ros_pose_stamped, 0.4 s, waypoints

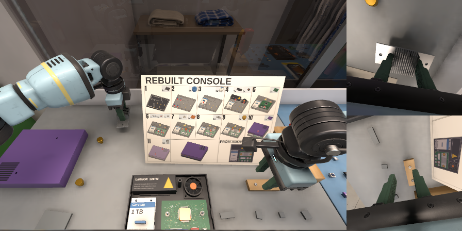R 319 -238 112, 0 0 -100, 100 2 0, 34. L 588 199 73, 1 1 -100, 100 10 1, 43. Base. Head 0 47. Camera 162 0 521, 68 0 -74, 0 -100 0
right_pose: {position: {x: 0.3189, y: -0.2383, z: 0.1123}, orientation: {x: 0.700, y: 0.714, z: 0.001, w: 0.001}}
right_gripper: {position: 0.0338}
left_pose: {position: {x: 0.5876, y: 0.1991, z: 0.0729}, orientation: {x: 0.672, y: 0.741, z: 0.005, w: 0.002}}
left_gripper: {position: 0.0432}
base: {forward: 0.0000, left: 0.0000, turn_left: 0.000}
head: {pan: 0.001, tilt: 0.829}

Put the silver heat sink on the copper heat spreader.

right_pose: {position: {x: 0.3188, y: -0.2382, z: 0.1122}, orientation: {x: 0.700, y: 0.714, z: 0.001, w: 0.002}}
left_pose: {position: {x: 0.4381, y: 0.1884, z: 0.0746}, orientation: {x: 0.649, y: 0.761, z: -0.001, w: 0.002}}
left_gripper: {position: 0.0317}
